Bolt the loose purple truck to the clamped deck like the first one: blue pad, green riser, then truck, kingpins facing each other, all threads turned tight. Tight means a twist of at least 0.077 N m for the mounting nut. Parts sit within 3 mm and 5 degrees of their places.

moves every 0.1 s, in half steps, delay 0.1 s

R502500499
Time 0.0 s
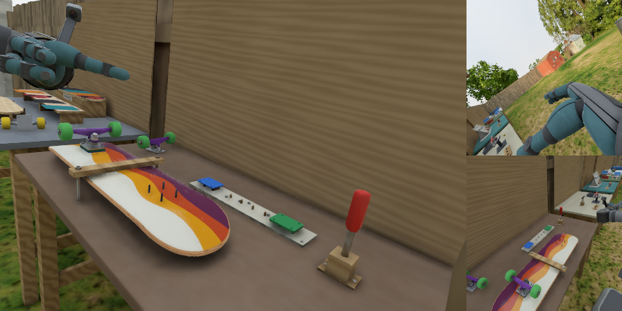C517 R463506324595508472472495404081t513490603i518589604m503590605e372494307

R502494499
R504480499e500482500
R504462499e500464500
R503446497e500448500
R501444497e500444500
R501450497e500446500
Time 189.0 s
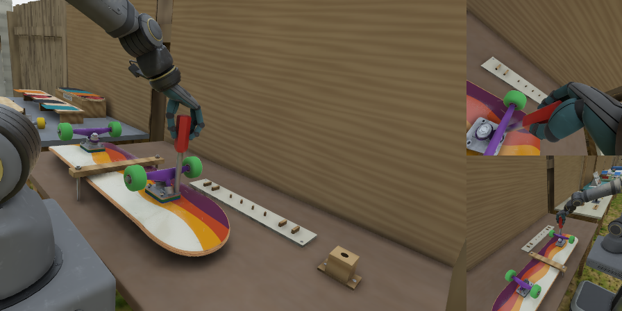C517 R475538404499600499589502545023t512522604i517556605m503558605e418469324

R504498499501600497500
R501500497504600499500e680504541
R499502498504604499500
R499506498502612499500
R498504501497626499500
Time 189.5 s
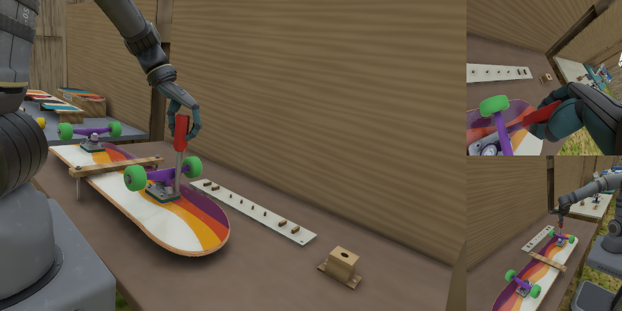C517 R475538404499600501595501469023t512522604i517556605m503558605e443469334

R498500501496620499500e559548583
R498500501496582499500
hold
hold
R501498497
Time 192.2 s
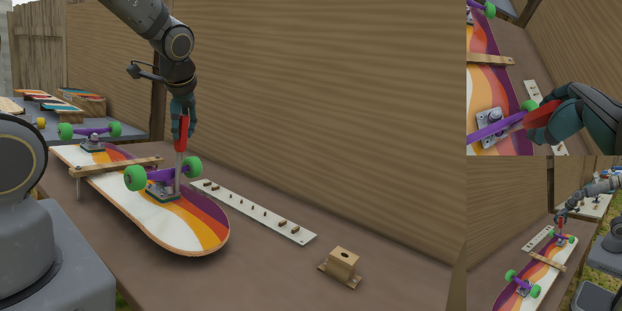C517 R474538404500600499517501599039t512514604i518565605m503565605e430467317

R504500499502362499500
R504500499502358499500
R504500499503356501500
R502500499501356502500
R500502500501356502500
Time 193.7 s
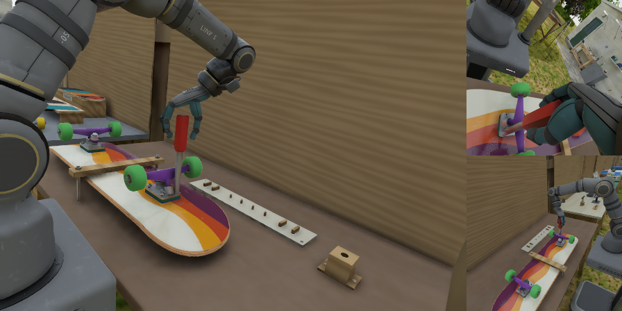C517 R474538404500600501401500486037t512515604i518564606m503564605e450476353

Rt500505500i500494500m500495500
Rt500504500m500495500
R502498499498510501500t500501500i500498500m500499500
R502500499500548500500t501508498i500495498m500499499
R502500499500592500500t501514496i500491497m500497498
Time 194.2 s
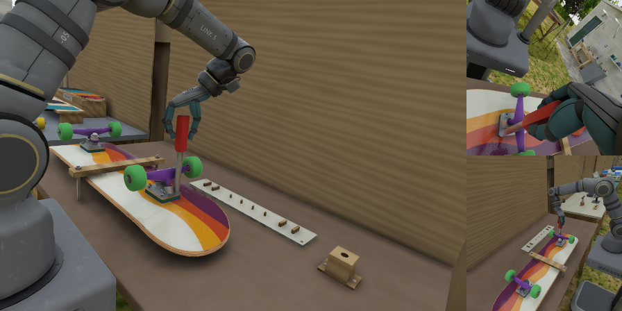C517 R474538404500600500401500487025t512520605i518557606m503558606e450476353

R501500497500626500500t502516495i500490497m500496498
R501498497501638502500i499489497m500494498
R500498500501642502500t502515496
R502498499500642500500
R503498501500642500500
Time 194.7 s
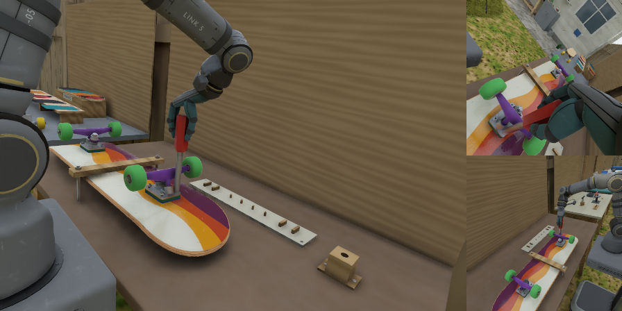C517 R474538404500600500424500565023t512522604i518556605m503558605e443469338

R501496502502640499500
R503496503502632499500
R503498501502622499500
R504498501502614499500
R504498501502608499500
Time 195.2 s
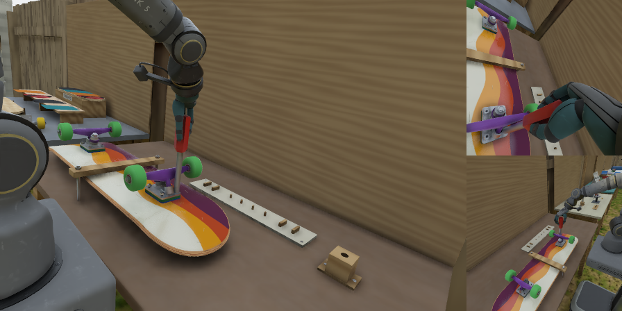C517 R474538404500600499513501599023t512521604i517556605m503557605e431467318

R504498501502608499500
R504498501502610499500
R503496501500618500500
R503494503499626498500e494500561
R503498501499634498500
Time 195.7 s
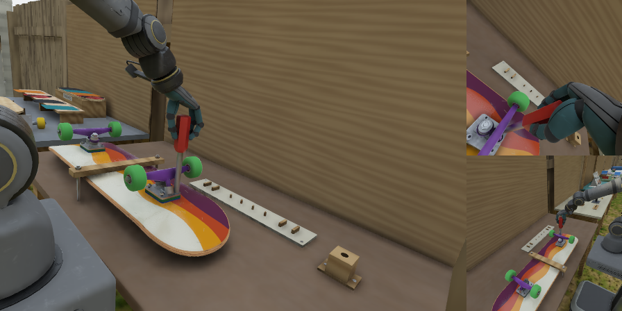C517 R475538404499600499581501559023t512521604i517556605m503557605e420468320

R502500499501640497500
R500500500504644499500e675510577
R500500500503644497500
R501500502499644498500
R500500500497636499500
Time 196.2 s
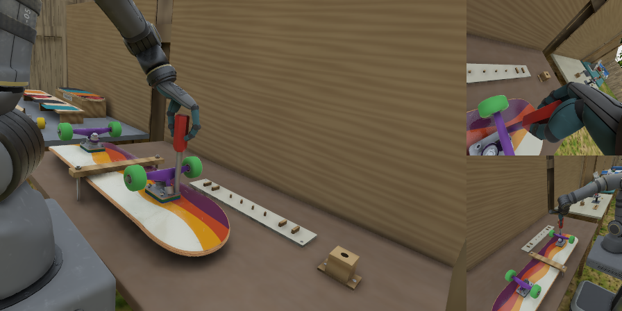C517 R474538404499600501593501462023t512521604i517556605m503557605e443469336

R500500500496596499500
R499500498497552499500
hold
R499500498
hold
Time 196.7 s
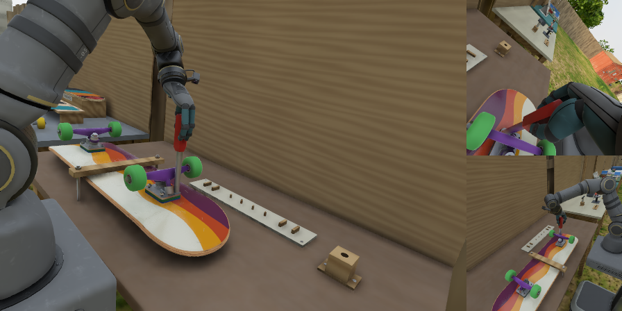C517 R474538404500600500552500414023t512521604i517556605m503557605e456477348

hold
Rt501508499i500495499m500497500
R502500499500498500500t500499500i500499500m500499500
Ri500501500m500501500
R502500499500490500500t500499500i500502500m500502500
R501500497500454500500t500499500i500503500m500503500
R501502497500410500500t500498500i500503500m500503500
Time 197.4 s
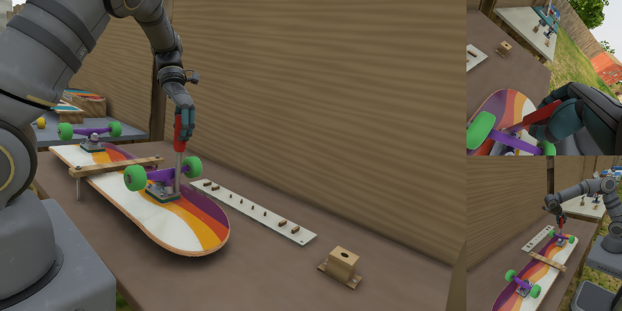C517 R474538404500600500554500416027t512519604i518558605m503559605e456477348

R503498497500376500500t500495500i500505500m500505500
R504494499500362500500t501495500i500505500
R504492501498360501500
R503492501497360499500
R503494503499360498500m501501500
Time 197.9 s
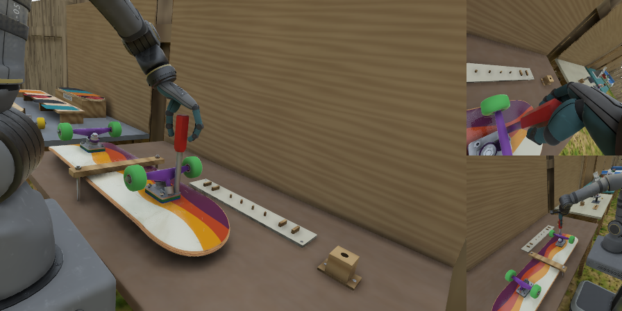C517 R475538404499600499600501490038t513514604i518564605m503564605e436468333

R503496501504364499500
R503498501504372499500
R503500501504382499500
R503500503502388499500
R503500503502392499500
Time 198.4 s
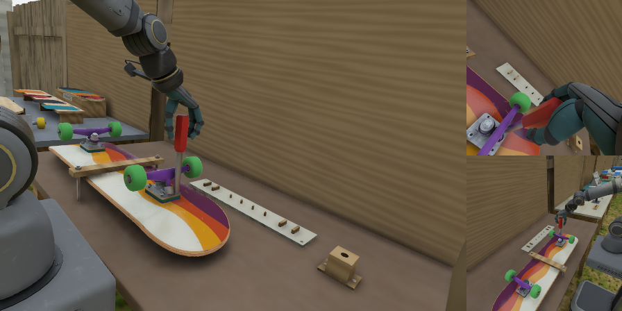C517 R474538404500600500566501575039t513514604i518565605m504565605e420468319

R504500501500392500500
R504498501500388500500
R504498501502378499500
R504500499502368499500
R502500499504362499500
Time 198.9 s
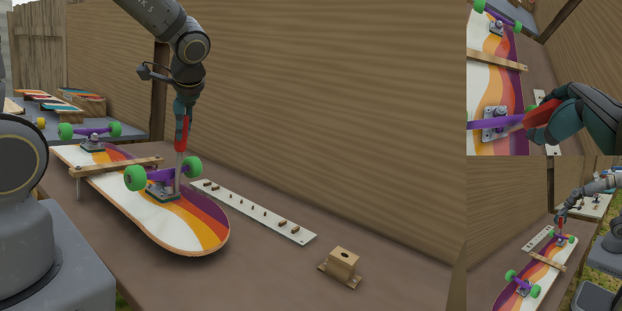C517 R474538404500600499489501599039t513514604i518565605m504565605e433467319

R502500499502358499500
R502500499503358501500
R502502499501358502500
R502502499501358502500
R502502499499366503500
